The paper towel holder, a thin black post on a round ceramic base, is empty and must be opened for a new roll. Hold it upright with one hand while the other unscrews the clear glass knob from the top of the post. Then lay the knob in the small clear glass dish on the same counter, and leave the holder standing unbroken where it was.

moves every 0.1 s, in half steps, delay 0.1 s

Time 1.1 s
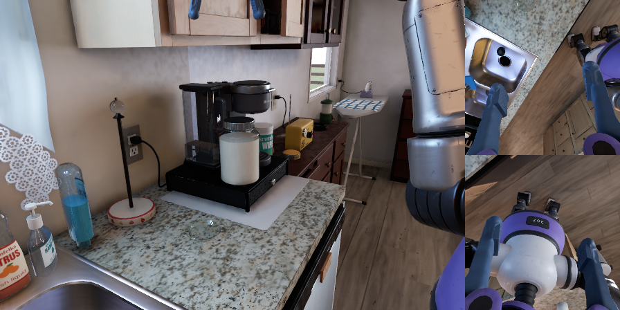C518 R621501422500600500597500523100e696471409 L499485398500600500597500523100e563469369

hold
R496506503500500502500 L496506503
R490514504499500506500 L491514509502498502500
R481530509498502514500 L481530519507494505500e509506521
R470550515498502523500 L468550529511490506500e513508528
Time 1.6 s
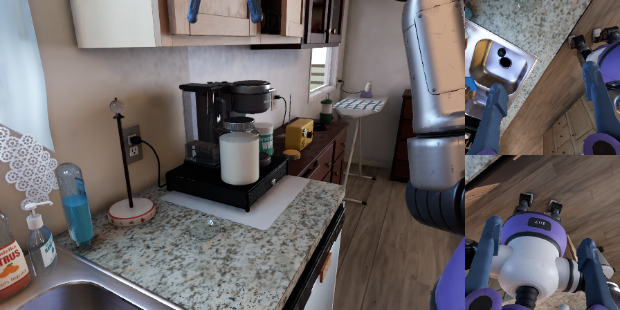C518 R619505423494600499597506523100e698472410 L497489400498600502597501525100e564469371

R459566521497502529500 L458566539514486510500e508506523
R451578524495504533500 L449576547516484512500e505510534
R447582525494504537500 L445580549518484511500e503516544
R447582525494504539500 L443582550518484511500e498516539
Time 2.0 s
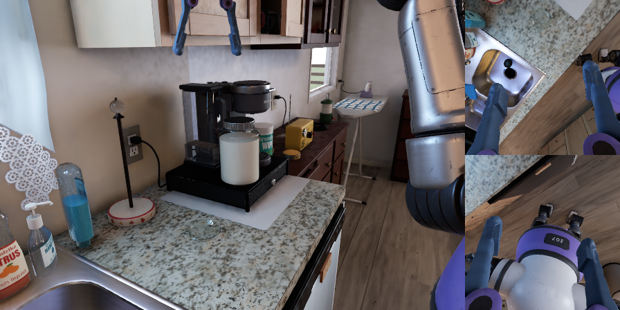C518 R609521428471596496594529520100e704476419 L486505410491599513593504536100e565472379

R449582524494504537500 L445582549518484511500e493516530
R447582525496504537470 L445582547518482513480e490516528
R447582525496504539500 L445582547518482513500e486518527
R449582524496504539500 L445582549516484512500e480520528
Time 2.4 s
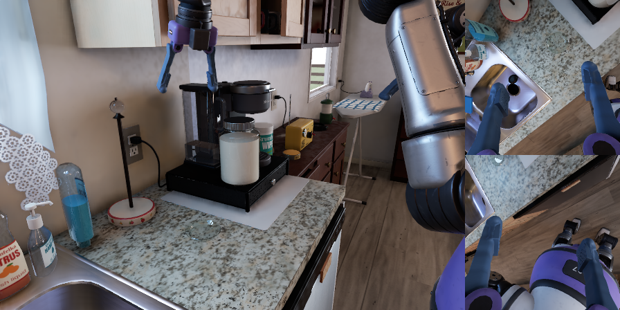C518 R597539433445583494582555515092e707483429 L474523420480595524587506549081e563476385

R450582526496504537500 L444582552516484512500
R448582527496504537500 L442582552518484513500
R448582527494504537500 L442580552518484513500
R449582524494504539500 L442576552518484511500
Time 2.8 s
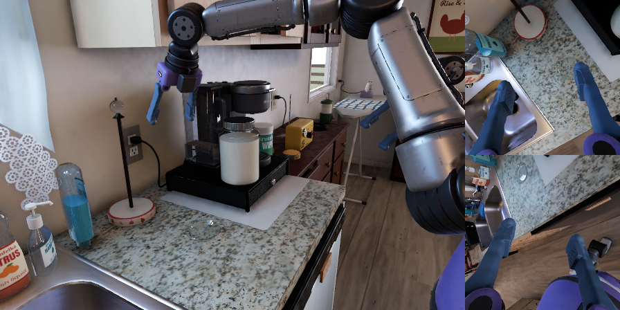C518 R586557439424565493564576511070e703494439 L462541431468589532580507560080e556482392

R450582526496504539500 L438574555518484511500e456536525
R450580526496504537500 L436570557518484513500e453540524
R449582524496504537500 L435568559518484513500e452548526
R450582526496506537500 L435564559518484511500
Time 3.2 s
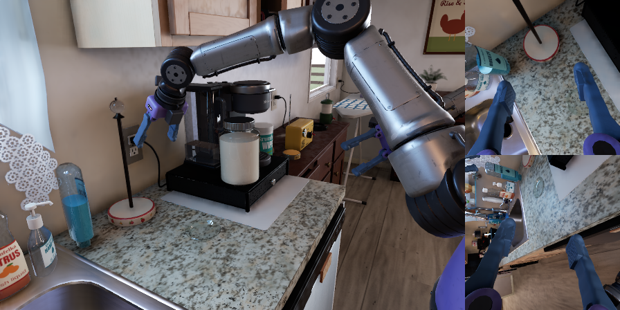C518 R575574444409540493540591506070e696513451 L448556443456581539571505570080e546491398

R450580526496504537500e483666547 L440556554518484511500
R450580526496504539500 L447550547518486511500
R456576527496506535500 L459536537514488510500
R461570524497506531500e480656487 L472522527509492507500
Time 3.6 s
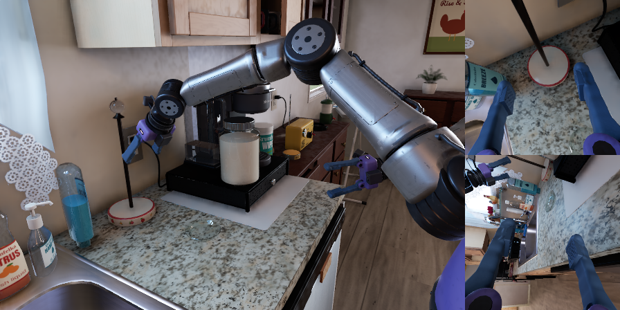C518 R564591450401514496514599501070e692552457 L436567453446573542563501578080e538503404

R471554519498504525500 L484512517507496503500
R479536509499502516500
R489518506499500508500 L500500502502500502500
hold
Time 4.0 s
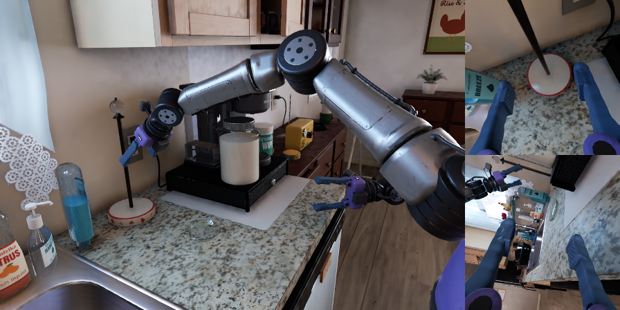C518 R559600452400500497500600500070e687566454 L434569455444571543561500579080e536505404

R500502502
hold
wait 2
L491500508
L478502514500500500465
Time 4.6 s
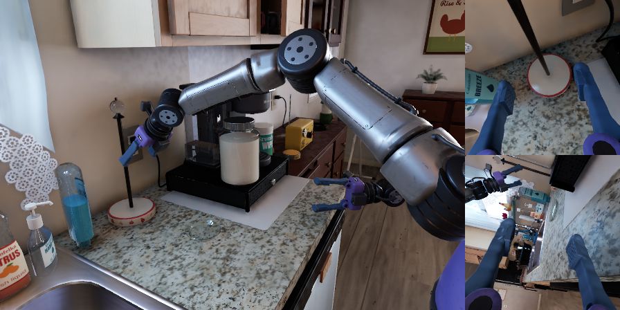C518 R559600452400500497500600500070e687566454 L434569456444571544561500579080e536506404

L461508524e474556516
L451510534e462578516
L453510536e454576503
L462506528
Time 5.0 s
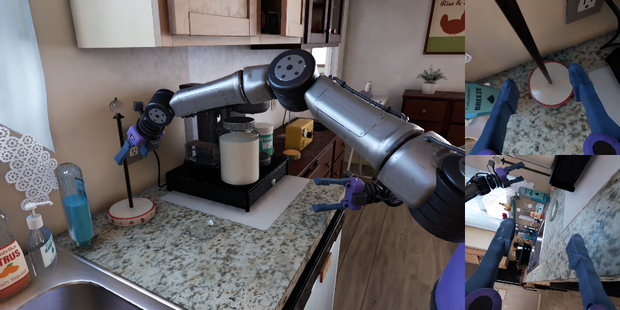C518 R559600452400500497500600500070e687566454 L426570462444571543561500579046e528520407

L477502518
L487500510
hold
hold
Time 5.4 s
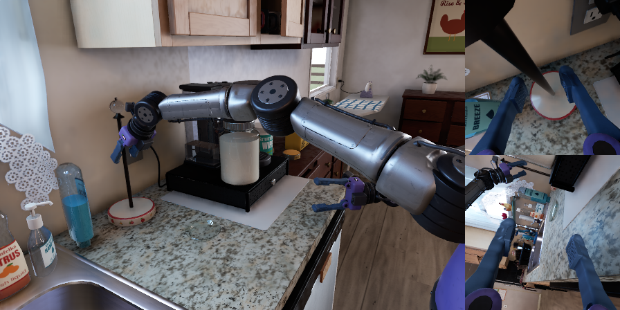C518 R560600452400500497500600500070e687566454 L421571465444571543561500579045e523526405

L500500500500500500460
L500500500500500500460
L500500498500500500460
L500500498500500500460
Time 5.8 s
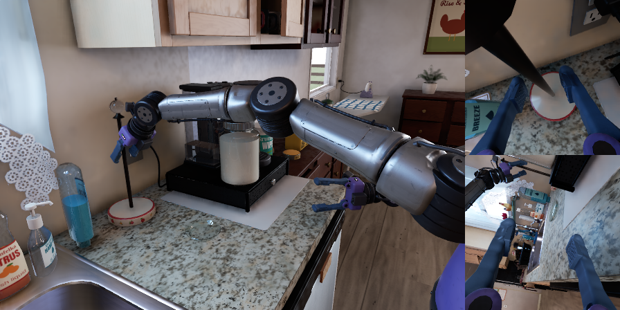C518 R559600452400500497500600500070e687566454 L421571465444571543561500579035e523526405

L500500500500500500476
hold
L500498502
L500492502
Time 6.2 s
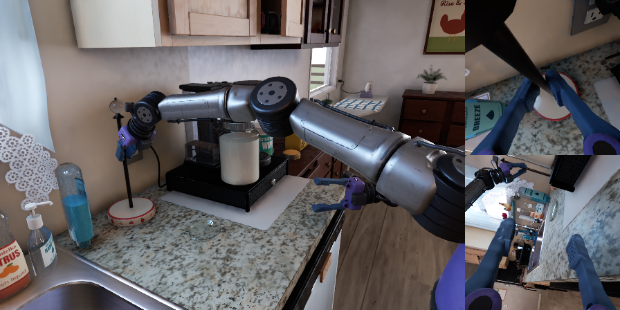C518 R559600452400500497500600500070e687566454 L421571465444571543561500579010e523526405

L500482500
L500466500
L502452500
L504456499
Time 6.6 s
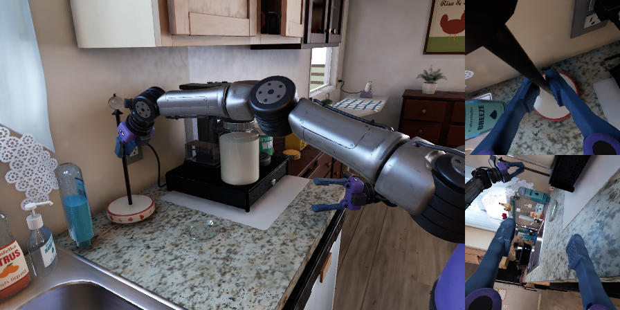C518 R559600452400500497500600500070e687566454 L421566465444571543561500579010e523525404

L502470500
L500484500
hold
hold
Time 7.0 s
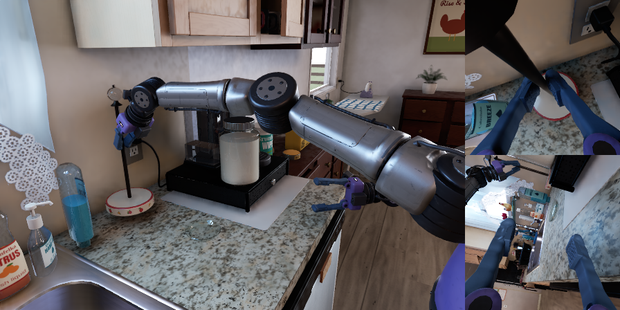C518 R559600452400501497501600500070e687566454 L421563465444571543561500579010e523524404

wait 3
L504494499
L504492499
hold
hold
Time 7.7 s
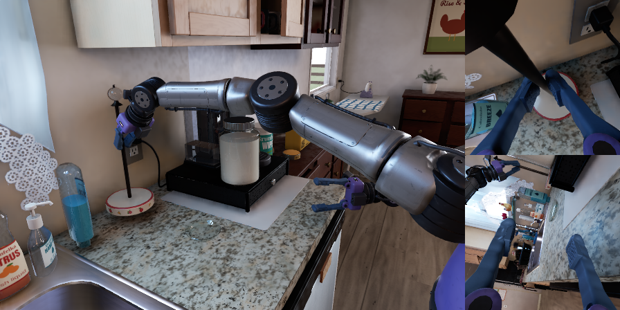C518 R559600452400500497500600500070e687566454 L421562465444571543561500579010e523523404

hold
L508492497500504502500
L517488493500506502500
L533482489500512500500
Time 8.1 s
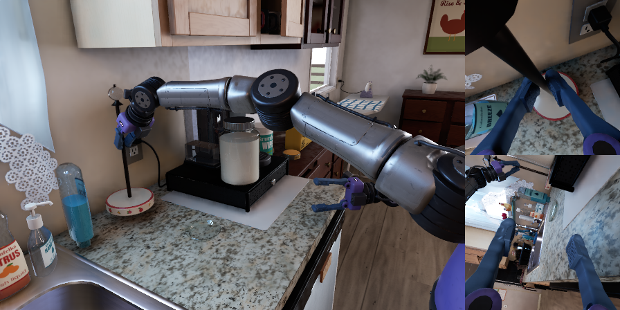C518 R559600452400501497501600500070e687566454 L422562464445570545563500578010e525520404

L550478482500518500500
L567474473500524500500
L582472468500528498500e545402466
L594474465500528498500e545400452
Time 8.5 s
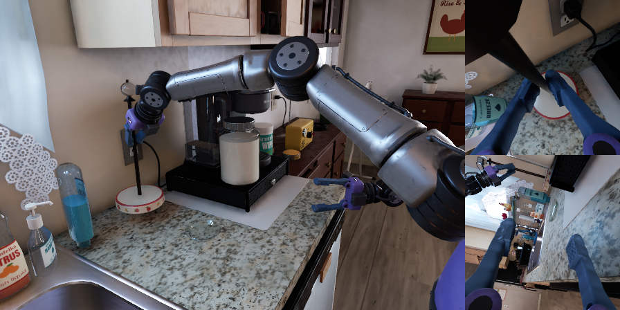C518 R559600452400500497500600500070e687566454 L436558459453570553575500566010e535502401

L601480461500528500500
L605484459500530500500
L607488458498530498500e552438457
L607494458498528498500e564456482
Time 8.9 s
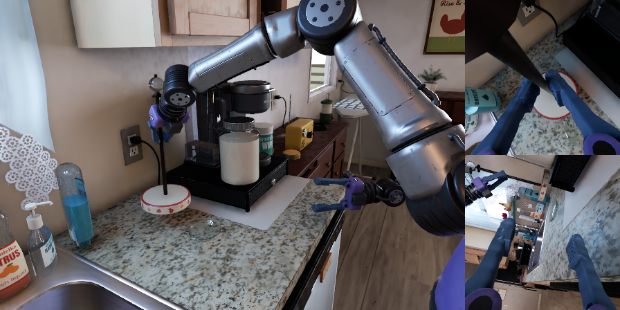C518 R559600452400500497500600500070e687566454 L458555451466571562588500548010e546484389

L605496461500528500500e571470499
L603496459500528500500e572478507
L603496461500530500500e572484507
L606494469500530500500e572488507
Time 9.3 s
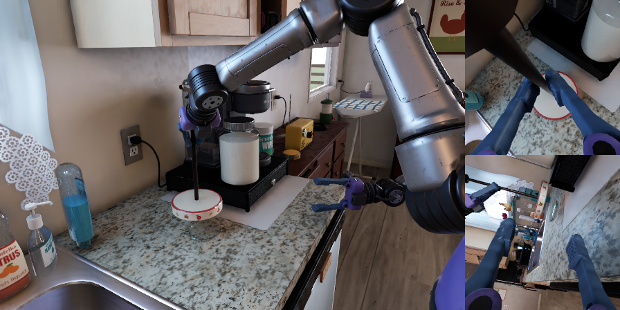C518 R559600452400500497500600500070e687566454 L481555442479570568596500529010e561478389

L610496476500528498500e575496512
L612496488500528498500e572496505
L613496500500530500500e565494491
L609494511500530500500e561494486
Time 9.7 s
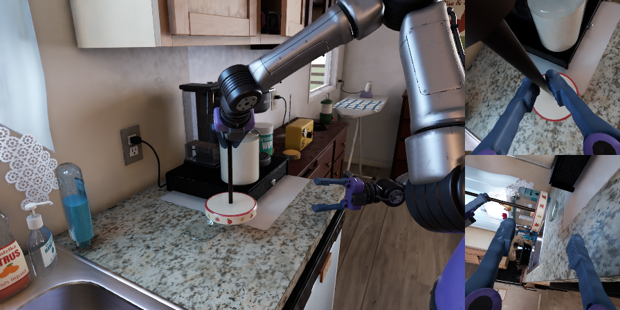C518 R559600452400500497500600500070e687566454 L505555439494571571600501508010e578477389

L602496518500530498500e553496487
L592496519500530498500e541498489
L578496520500528498500e531498491
L563496516500526500500
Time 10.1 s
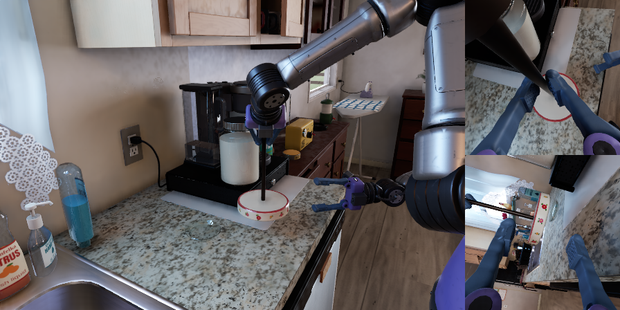C518 R559600452400500497500600500070e687566454 L525555443509571570599500487010e587476387

L551496512502524500500
L536496508502520500500
L525496504500514498500
L512496502
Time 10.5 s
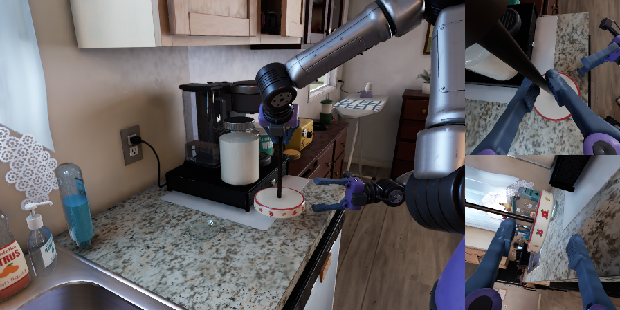C518 R559600452400500497500600500070e687566454 L533555445520571568596500472010e589476386

L504496501500502500500
hold
hold
hold
hold
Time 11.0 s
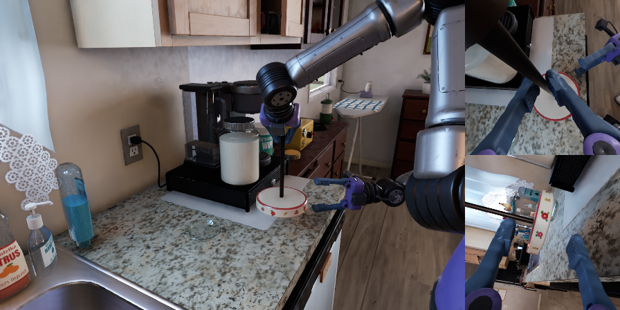C518 R559600452400500497500600500070e687566454 L534555445520571568596500471010e589476387

hold
L499498496
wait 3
R488500498
R471500497
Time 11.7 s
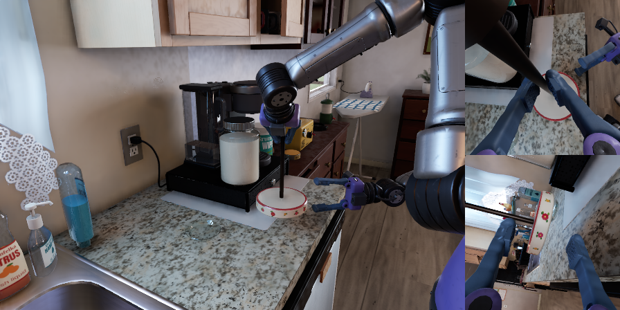C518 R559600452400500497500600500070e686566454 L534555445520571568596500472010e589476387

R447500496
R426500496
R418502495
R418502495
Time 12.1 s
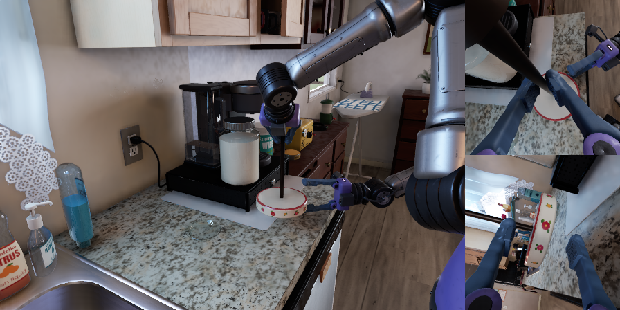C518 R546600452400500497500600500070e672566449 L534555445520571568596500472010e589476387

R426500496
R438500494500502500500
R452500492
R466500489
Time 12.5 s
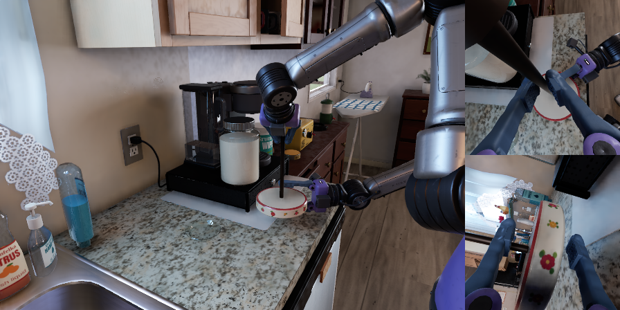C518 R531601450400500497500600500070e657567441 L534555445520571568596500472010e589476387

R480500491
R491500493
hold
hold
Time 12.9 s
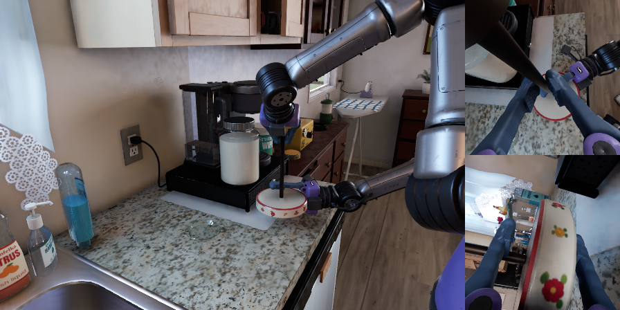C518 R527601448400500497500600500070e654567439 L534555445520571568596500472010e589476387

R500500500
R500500500500500500460
R500498498500500500460
R500498498500500500460
hold
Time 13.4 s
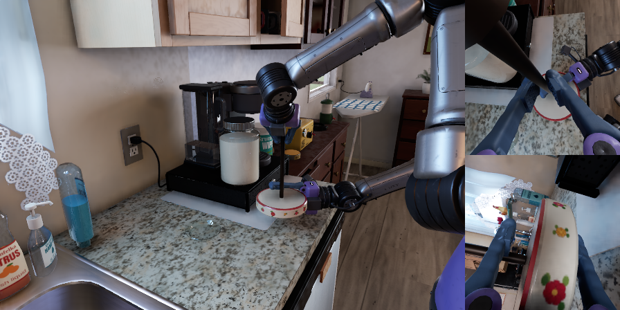C518 R527601448400500497500600500051e654567439 L534555445520571568596500472010e589476387

R502500500500500500460
R502500500500500500469
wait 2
L502498500500500500540
L502498500500500500540
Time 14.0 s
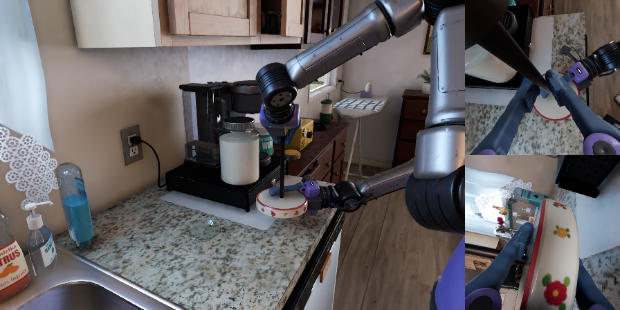C518 R527601448400500497500600500026e654567439 L534555445520571568596500471010e589476387

L500498498500500500540
L500496498502500500540
L502500498500500500540
L502502500500500500521
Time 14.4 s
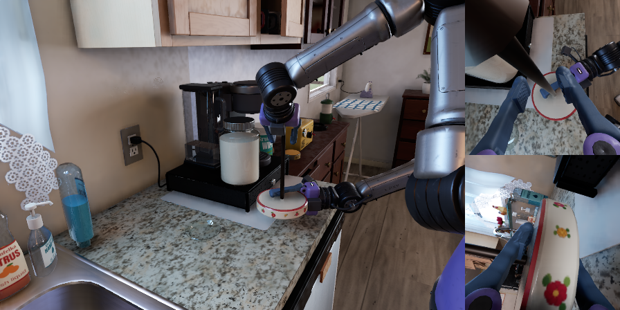C518 R527601448400500497500600500026e654568439 L534555445520570568596500472050e589476386

hold
hold
hold
R500496500
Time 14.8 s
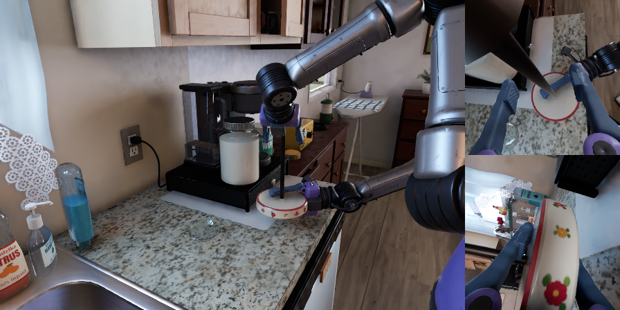C518 R527601448400500497500600500026e654567439 L534555445520570568596500472069e589476387

L502492498
L502476500
L500450502
L503424504
L503406504496502503500e525490470
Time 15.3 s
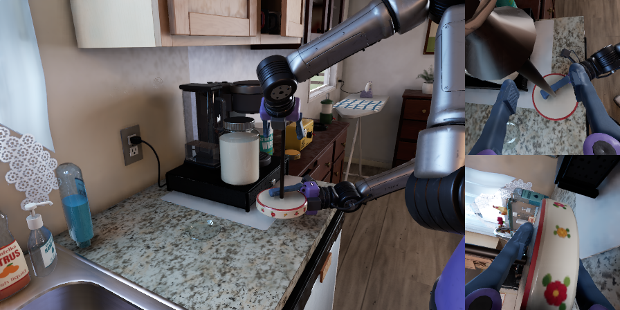C518 R527601449400500497500600500026e654567439 L534547446520570568596500472069e593475383

L503402504489506506500e520494476
L500412502483508509500e513498490
L502430502476512512500
L502456498472514515500
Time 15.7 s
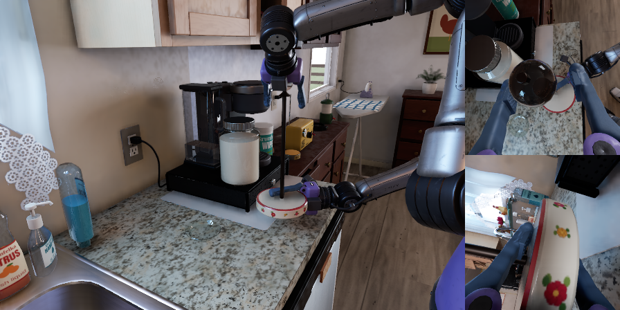C518 R527601448400500497500600500026e654567439 L534527446519578560594502467069e596475381

L500480498470516515500
L499494496470516515500
L499500496470514515500
L501502496470514515500
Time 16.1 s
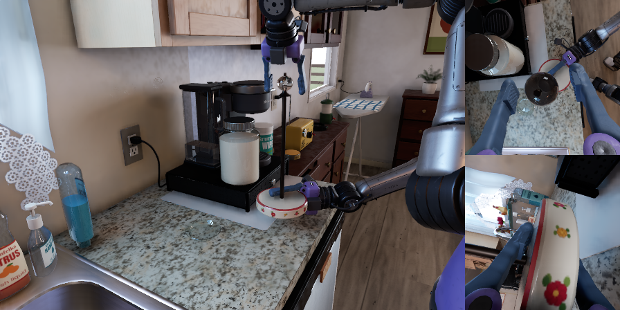C518 R527601449400500497500600500026e654567439 L534523446515591538590504456069e596477386

L499502496470516515500
L499502494470516515500
L499500494470516515500
L499500496474514514500e494510515
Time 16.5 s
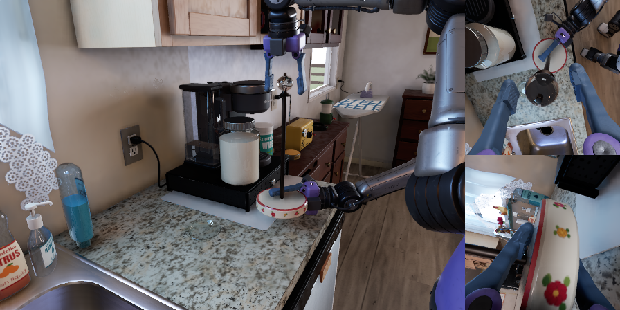C518 R527601449400500498500600500026e654567439 L534524445507599514583502445069e595481392

L500500498480510511500e490500502
L499500496487506506500
L500498498494502503500
hold
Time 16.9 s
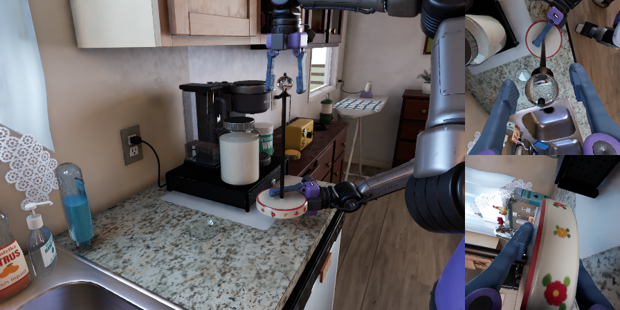C518 R527601448400500497500600500026e654567439 L533524444501600501579500439069e594481393

L502500500
L502500498500502500500
hold
L502500500500500500500
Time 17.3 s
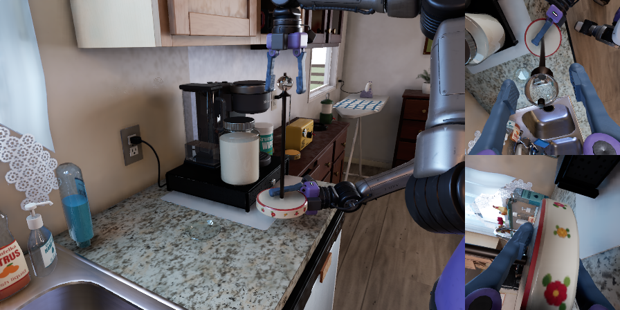C518 R527601449400500497500600500026e654567439 L534524444500600500579500439069e594481393

hold
hold
R500496498
L500498500
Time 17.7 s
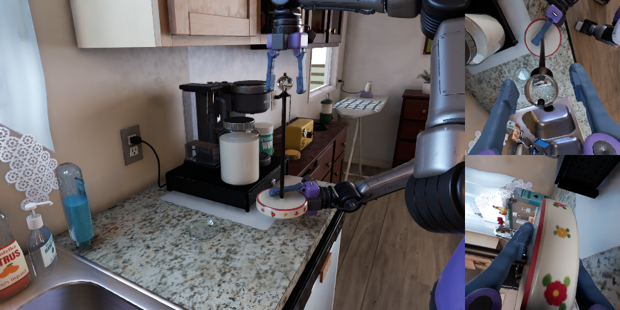C518 R527601448400500497500600500026e654567439 L534524444500600500579500439069e594482393

hold
R502496500
hold
L500500498500500500488
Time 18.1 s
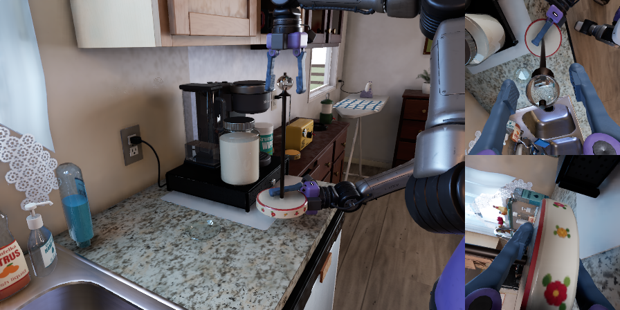C518 R527601448400500498500600500026e655567439 L534524444500600500579500439069e594482393

hold
L500500500500504500500e497494494
L500500500500530500500e492488489
L500500498500558500500
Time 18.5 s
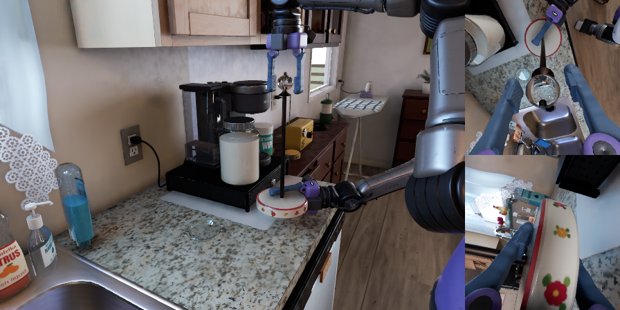C518 R527601448400500497500600500026e654567439 L533524444500600500573500432057e593480392

L502500500500584500500e484484478
R500498500 L502498500500602500500
L500498500500608500500e487486482
L500500498502610500500e497494492
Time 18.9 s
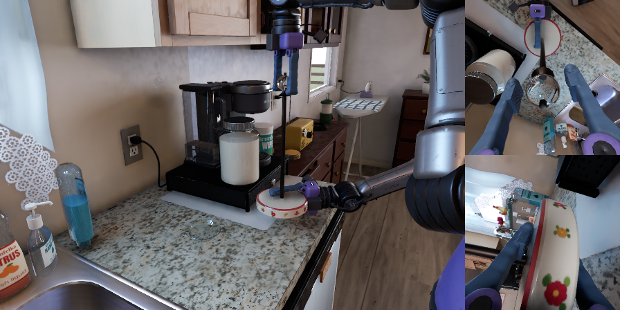C518 R527601448400500497500600500026e654567439 L533524444500600500511500401057e589477388

L502500500502610500500e499498496
L502498500500610502500e500500498
L500498498500610502500e502500502
L500500498500610500500e502500502
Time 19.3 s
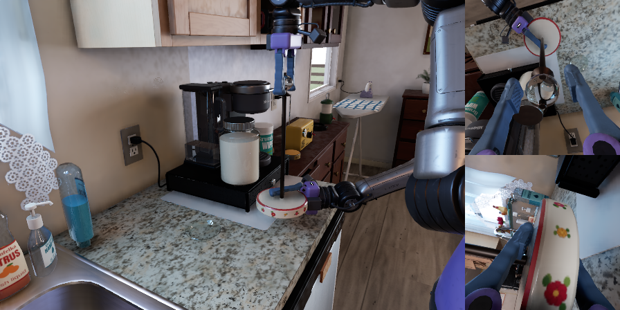C518 R527601448400500497500600500026e654567439 L533524444500600500433500425057e590477387

L502500500500610500500e498500500
L502500500500610500500e498500498
L500498500500610500500e500500500
L500498500500608500500e500500502
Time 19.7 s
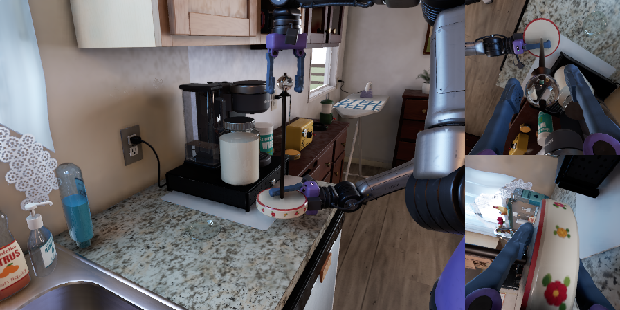C518 R527601448400500497500600500026e654567439 L533524444500600500400500499057e589477387

L502500500500610500500e503502504
L502500498500610500500e502502502
L500500498500610500500e500500500
L500498500500610500500e500500502
